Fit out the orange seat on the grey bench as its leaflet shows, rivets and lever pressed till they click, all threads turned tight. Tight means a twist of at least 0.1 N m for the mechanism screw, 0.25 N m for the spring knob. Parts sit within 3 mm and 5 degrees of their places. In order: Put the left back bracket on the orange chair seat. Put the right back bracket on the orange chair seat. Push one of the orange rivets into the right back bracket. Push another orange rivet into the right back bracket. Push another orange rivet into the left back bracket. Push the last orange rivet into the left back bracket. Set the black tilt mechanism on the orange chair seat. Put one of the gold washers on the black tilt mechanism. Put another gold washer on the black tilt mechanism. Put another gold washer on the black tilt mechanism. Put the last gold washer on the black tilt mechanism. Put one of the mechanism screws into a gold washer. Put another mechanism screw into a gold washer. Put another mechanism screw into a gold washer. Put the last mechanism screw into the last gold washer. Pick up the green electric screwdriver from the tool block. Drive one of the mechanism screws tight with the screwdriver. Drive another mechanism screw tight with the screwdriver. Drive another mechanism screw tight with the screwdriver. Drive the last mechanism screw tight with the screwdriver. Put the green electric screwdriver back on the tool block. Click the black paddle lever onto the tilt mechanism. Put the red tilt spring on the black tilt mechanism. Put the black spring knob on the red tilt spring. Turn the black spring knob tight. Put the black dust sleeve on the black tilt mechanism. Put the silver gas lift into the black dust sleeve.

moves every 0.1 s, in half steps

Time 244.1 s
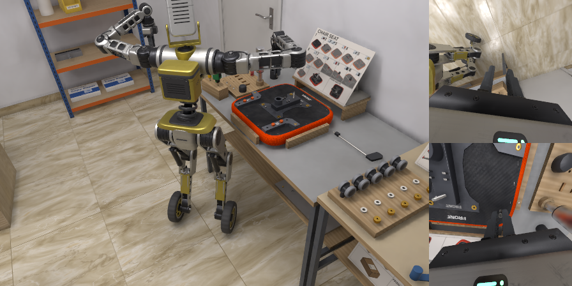C538 R570734698500600500426500567010e578675628 L392696736500600500513500599026e335672704

R571544442
R571548444
R565548448
R547544462
R527538479
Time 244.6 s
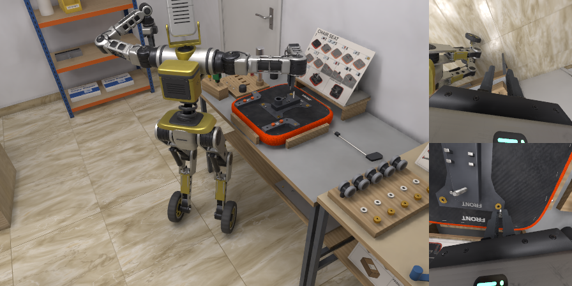C538 R586747685500600500426500567010e576678615 L392696736500600500513500599026e335672704

R510522493
R502508499
hold
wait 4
R498512499
R498524501
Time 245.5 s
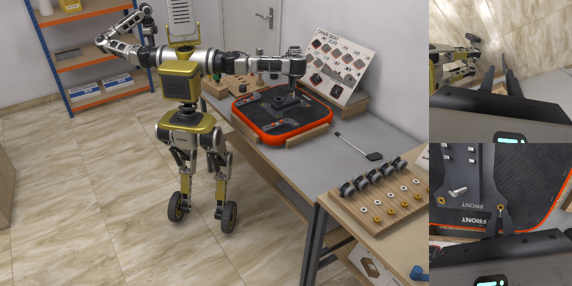C538 R587750684500600500426500567010e576678615 L392696736500600500513500599026e335672704

R499524502
R500518500
R501514498
R500514500
R500516500
